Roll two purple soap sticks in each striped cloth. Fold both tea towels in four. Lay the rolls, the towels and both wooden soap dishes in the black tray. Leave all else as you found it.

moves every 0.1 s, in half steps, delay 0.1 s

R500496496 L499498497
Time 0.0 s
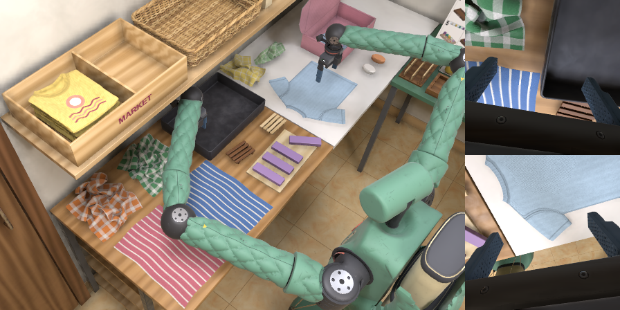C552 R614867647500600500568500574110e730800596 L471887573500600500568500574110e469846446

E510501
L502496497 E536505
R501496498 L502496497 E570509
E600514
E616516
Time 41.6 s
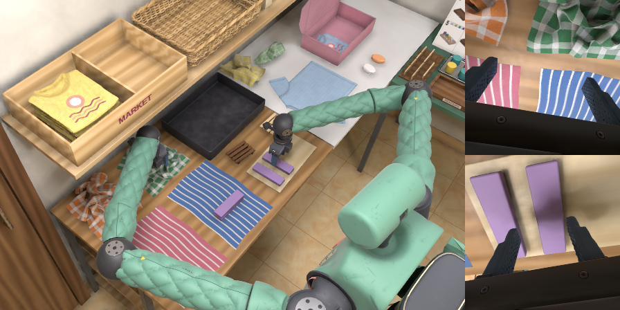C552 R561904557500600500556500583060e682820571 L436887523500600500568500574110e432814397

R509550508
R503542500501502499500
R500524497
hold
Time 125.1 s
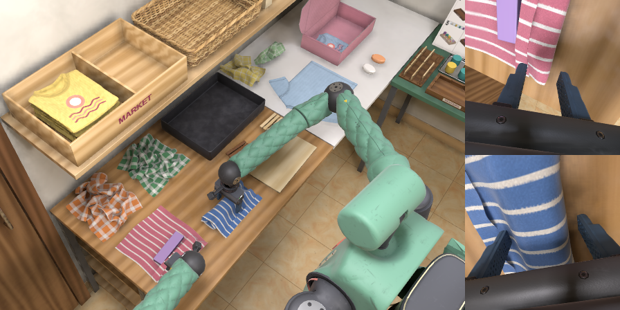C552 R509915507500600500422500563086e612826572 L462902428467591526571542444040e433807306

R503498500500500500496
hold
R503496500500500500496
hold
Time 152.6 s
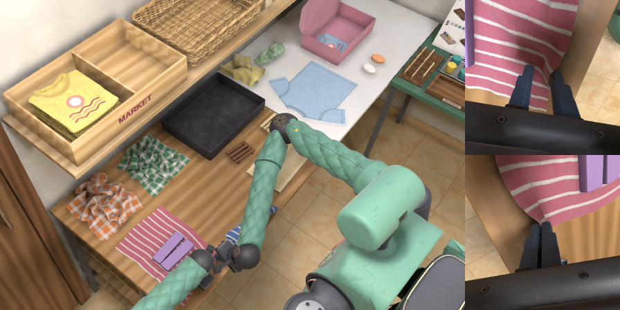C552 R499911448455582536436443551001e561841545 L479911423488599510577515438024e429811316

L492458511491498489518e497474509
Re501496501 L469462537489496486500e492474531
L451468561489496486506e488478555
L447480577493496490500e485482569
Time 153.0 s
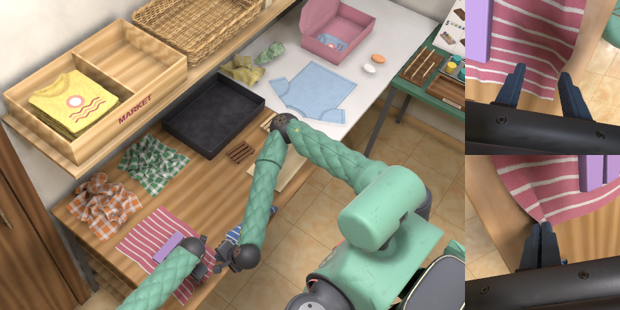C552 R499911448455582536436442551001e562841545 L475903427496600503579505439049e429804317

R503498500 L453492583494496494506
L461500585499496499500
L467504588500496500505
L473506582
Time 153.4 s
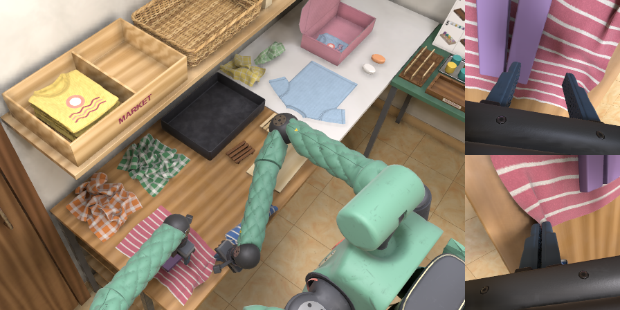C552 R499911448455582536436443551001e561841545 L465902444500600500581500441060e426802332

L477508578501498501500e494506584
L480514561501498501500
L484518548
L486526534
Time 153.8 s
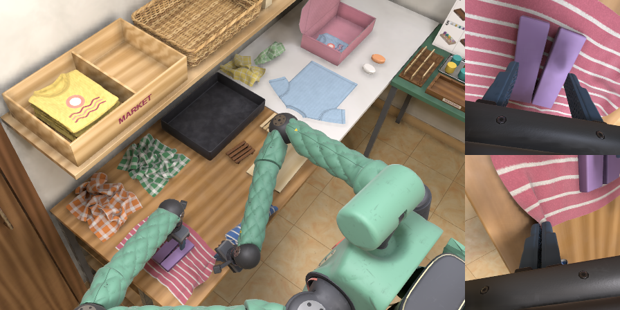C552 R499911448455582536436443551001e561840545 L460905459500600500582500442060e425802346

L489526528
L493516516
hold
hold
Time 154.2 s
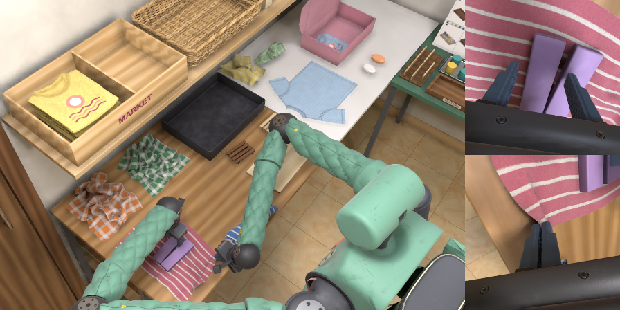C552 R499911448455582536436443551001e561840545 L458909464500600500581500442060e424805352

hold
L500500503
L497502506
L497504509
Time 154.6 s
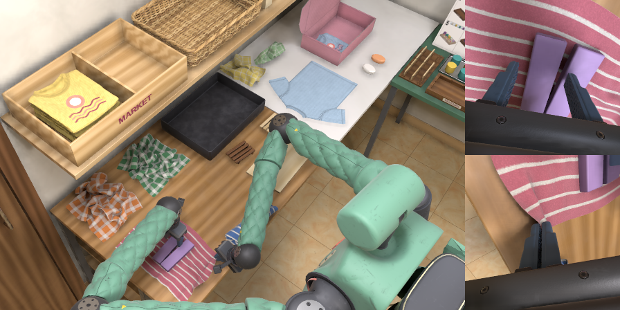C552 R499911448455582536436442551001e561840545 L457910464500600500581500442060e424805352

L497502506
L500500503
hold
hold
L503500500
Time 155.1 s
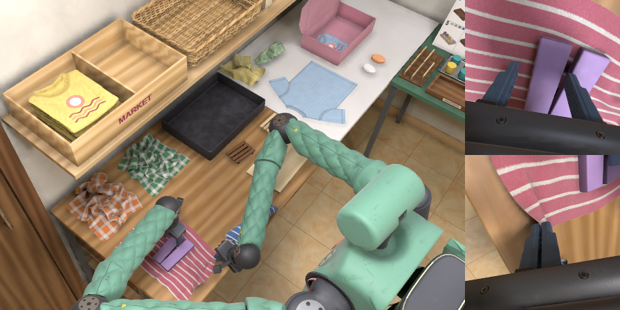C552 R499911448455582536436442551001e561840545 L456911465500600500581500442060e424806353

L503504500
L503508500
L503510500
L503510500
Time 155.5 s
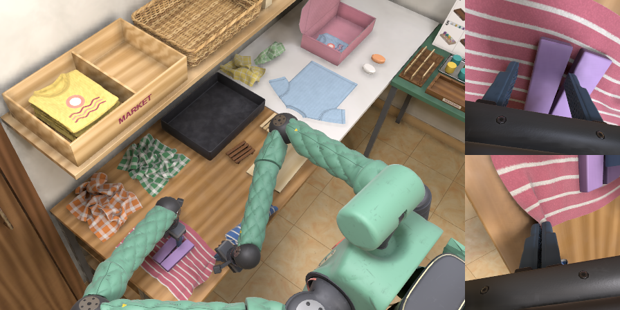C552 R499911448455582536436443551001e561840545 L456912465500600500581500442060e424807354

L503510500
L503496500
hold
hold
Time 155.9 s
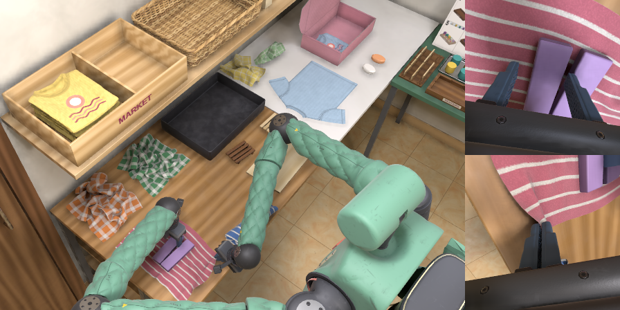C552 R499911448455582536436442551001e561840545 L457912465500600500581500442060e424808354

hold
hold
hold
L501498501
L497498503
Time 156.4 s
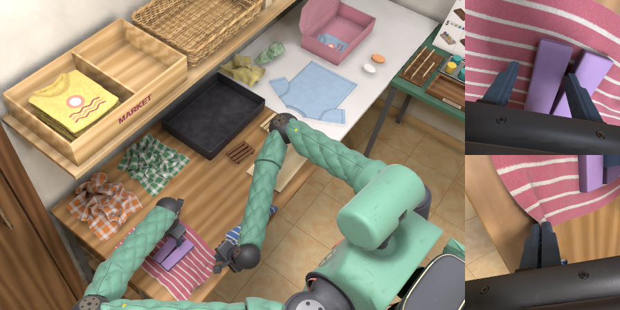C552 R499911448455582536436442551001e561840545 L457913465500600500581500442060e424808354

L496500504
L499504504
L500508503
L501510501
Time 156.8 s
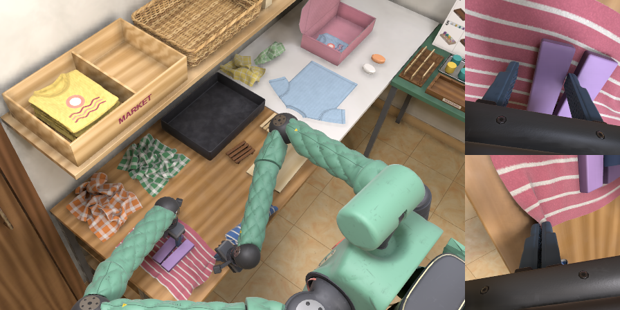C552 R499911448455582536436443551001e561840545 L456913466500600500582500442060e424808354

L501508501
L503504500
hold
hold
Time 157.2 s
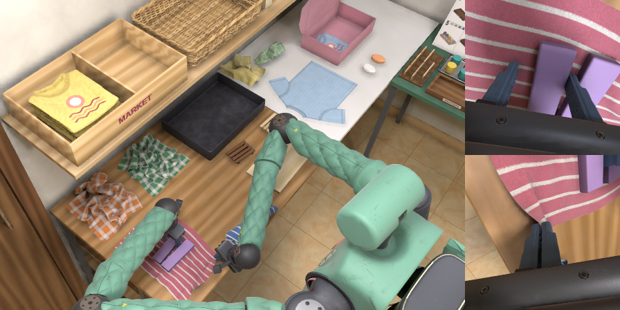C552 R499911448455582536436443551001e561840545 L455916466500600500581500442060e424809355

hold
L506496500500500500494
L507496498500500500488
L508496497
L508496494500500500494
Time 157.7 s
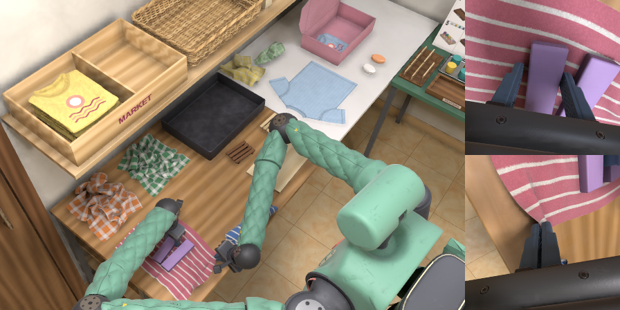C552 R499911448455582536436443551001e561840545 L456915466500600500581500442048e424809355

L510496496
L508496497
L506498497
hold
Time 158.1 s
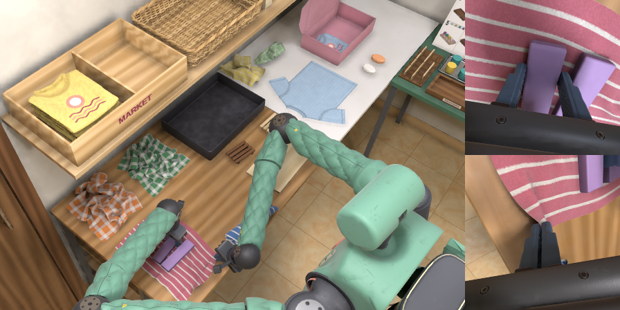C552 R499911448455582536436442551001e561840545 L457915465500600500581500442042e424809354

hold
hold
hold
L503496500499500501488
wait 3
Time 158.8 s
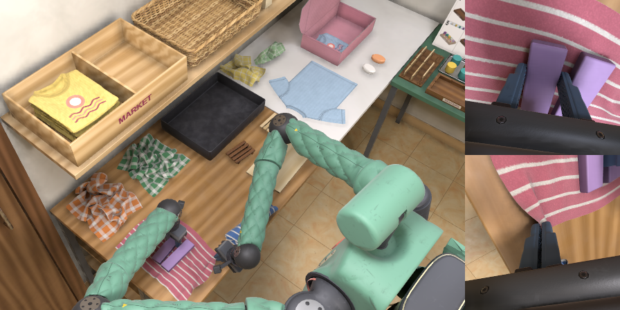C552 R499911448455582536436442551001e561840545 L457915465500600500581500442040e424809354

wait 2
L503484500
L503472500
L504464499
L504466496e500486503
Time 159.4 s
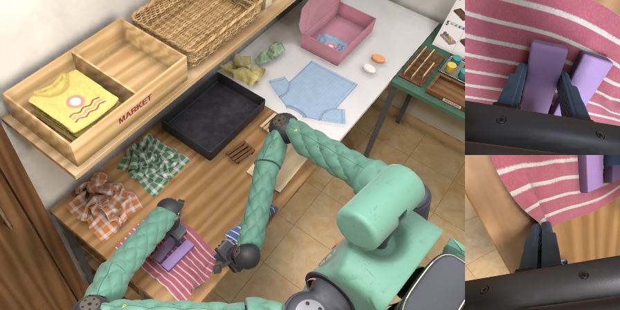C552 R499911448455582536436443551001e561840545 L457913465500600500581500442040e424808354

L503476497
hold
L503496500
hold
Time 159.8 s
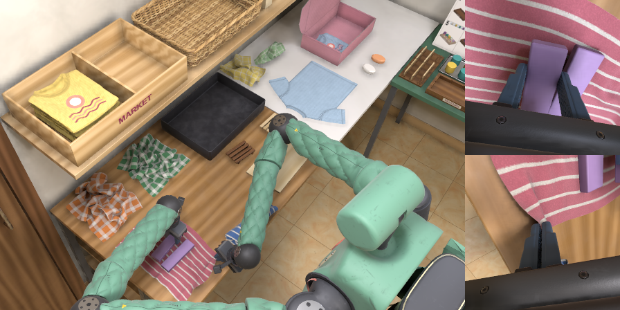C552 R499911448455582536436442551001e561841545 L457909465500600500581500442040e424806353

hold
hold
L517496491500502500500
L531496480500506500500
L538498473500506500500
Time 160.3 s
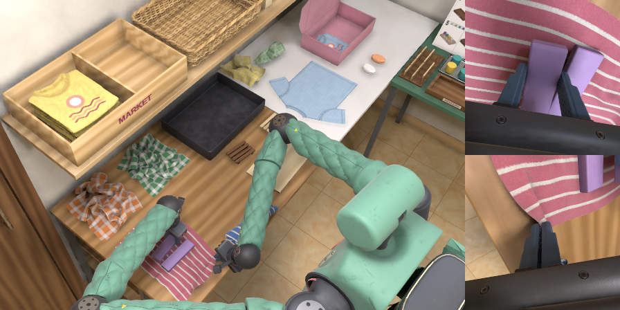C552 R499911448455582536436443551001e561841545 L458909464500600500581500442040e424806353

L536498474500506500500
L538498475500508500500
L535496478500508500500e500498500
L525496486e500498503
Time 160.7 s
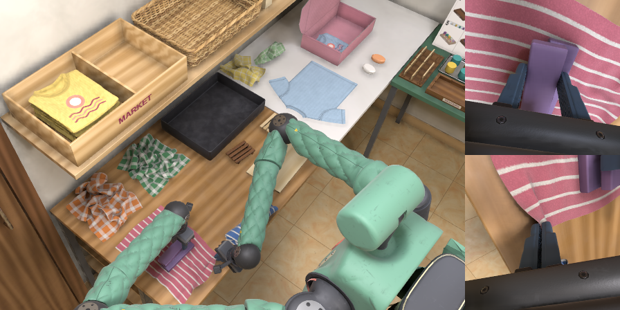C552 R499911448455582536436442551001e561841545 L465909459500600500578500438040e424807349

hold
hold
hold
hold
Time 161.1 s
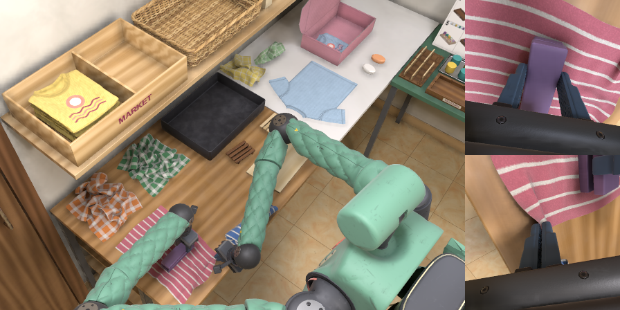C552 R499911448455582536436442551001e561840545 L468909457500600500577500436040e424806349

L503500500
L503504500
L503506500
L503504500
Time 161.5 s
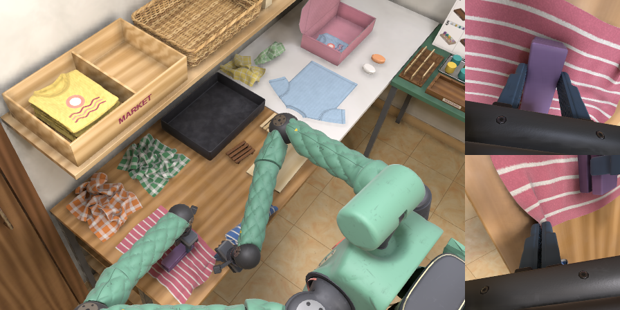C552 R499911448455582536436442551001e561840545 L468910457500600500577500436040e424806349

L503502500
L503504500
L503496500
hold
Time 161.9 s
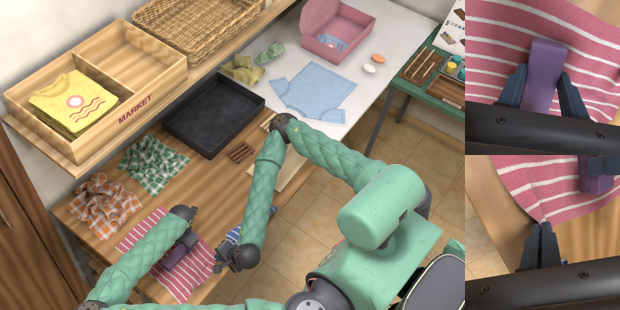C552 R499911448455582536436442551001e561840545 L468911457500600500577500436040e424807350

hold
hold
hold
hold
L503496500500500500519
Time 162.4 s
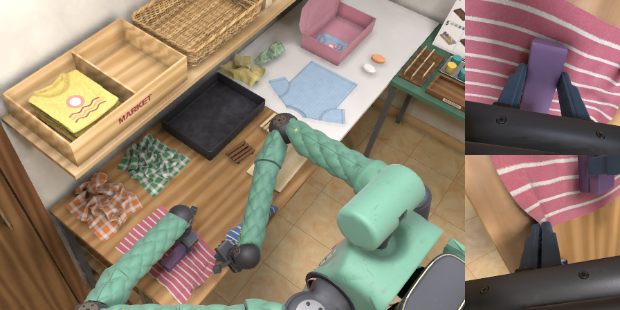C552 R499911448455582536436443551001e561840545 L468911457500600500577500436040e424807349

hold
hold
hold
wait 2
L501474499
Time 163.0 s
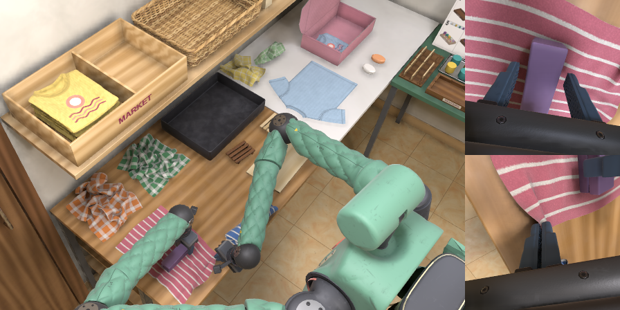C552 R499911448455582536436442551001e561840545 L468911457500600500577500436059e424807349

L500452497
L498450490
L498466479501498501488
L497478446
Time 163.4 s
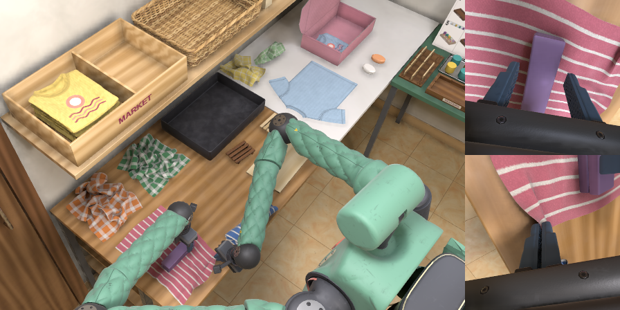C552 R499911448455582536436442551001e561840545 L468904456500600500577500436059e424804347

L493486415499496501483e507492418
L496492398499496501500
L502494401499496501500
L507500412500496500500
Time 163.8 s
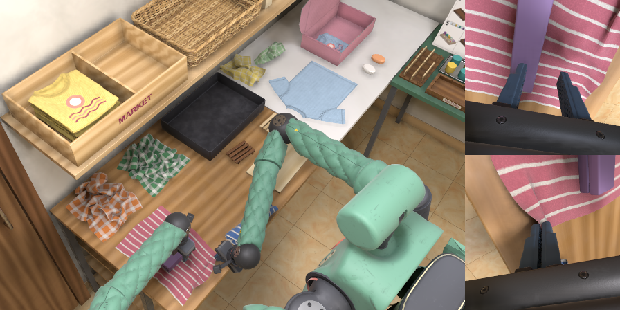C552 R499911448455582536436443551001e561840545 L466901442499600501579501438040e426802330

L509504428500496500500
L512512436
L512518442497496500500
L516524446e512512462
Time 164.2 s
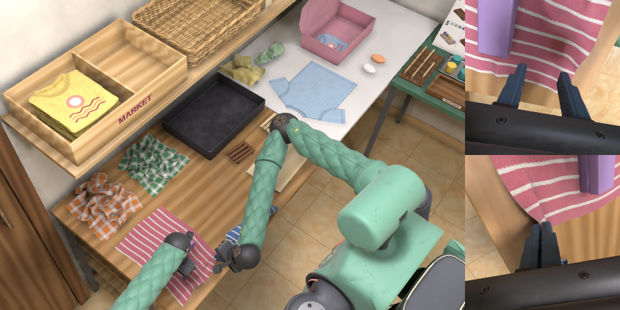C552 R499911448455582536436442551001e562840545 L467902426499600501580501440040e430804313

L518526456500498500500e511512472
L514516474500498500500e504504487
L507506490e500504494
Le497500503
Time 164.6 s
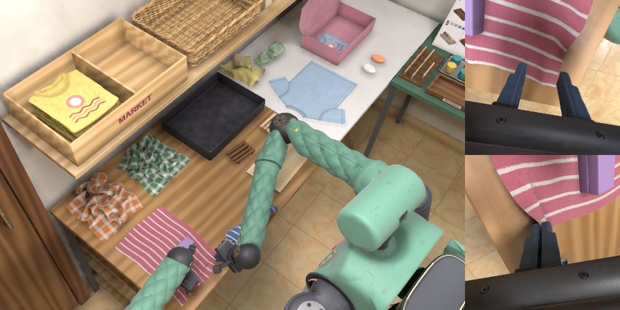C552 R499911448455582536436442551001e562840545 L470908416500600500581500442040e433806306

hold
L503498500
L501512496
L500526494
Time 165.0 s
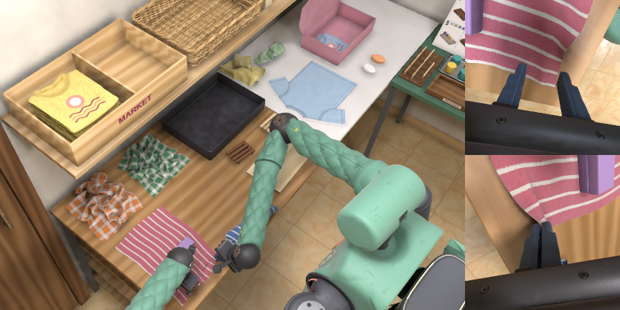C552 R499911448455582536436443551001e562840545 L470908416500600500582500442040e433806306

L501534493500498500500
L501534493
L503520497500498500500
L504506499
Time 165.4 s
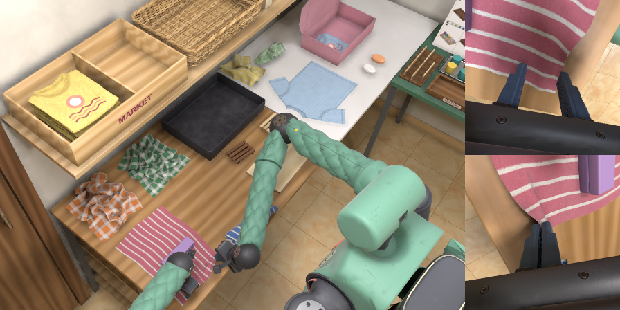C552 R499911448455582536436443551001e561840545 L470914415500600500582500443040e433809306

hold
hold
hold
L503498500
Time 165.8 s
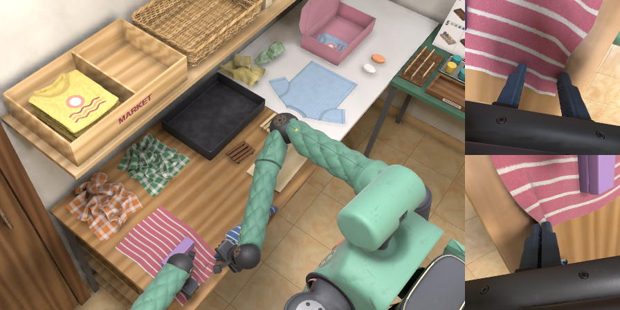C552 R499911448455582536436442551001e562840545 L470916415500600500582500443040e433810306

L503502500
L503504500
hold
L501502501
L501502501500500500494
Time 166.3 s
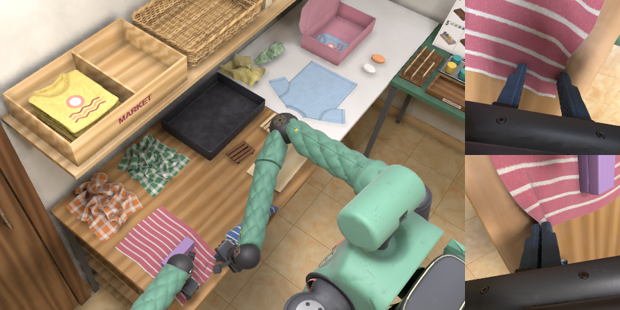C552 R499911448455582536436443551001e562840545 L470917415500600500582500443040e432810307

L500504500
L499504501500500500490
L499502501500500500493
L499502501500500500490
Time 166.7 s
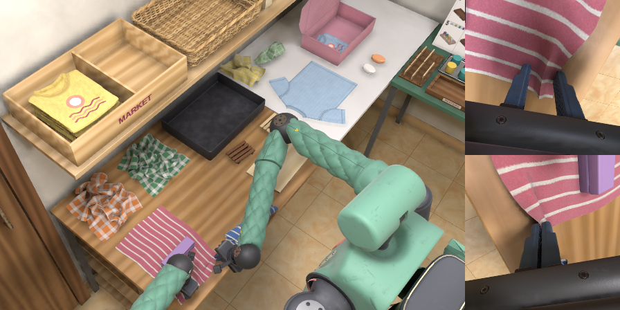C552 R499911448455582536436442551001e562840545 L470917415500600500582500443030e432810307

L499502501
L497502503499500501496
L497502503
L497502503500500500494
